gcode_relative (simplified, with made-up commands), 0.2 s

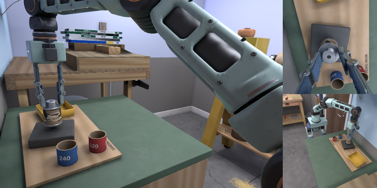R 641 191 151, 0 0 -100, 14 -99 0, 41. Base. Camera 13 257 347, 80 -53 -28, -54 -84 5

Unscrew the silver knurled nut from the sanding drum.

G91 G1 X-0.6 Y0.5 Z-0.2 A-0.1 B0.0 C-25.0 S41.4
